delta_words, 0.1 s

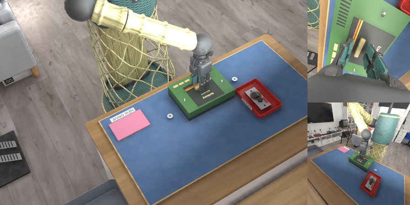R 84 1318 1122, -1 100 0, 57 1 -82, 38. Camera 1429, -7 79 61, 100 9 0

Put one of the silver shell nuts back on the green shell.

R left 21 up 14 near 16 ccw 10
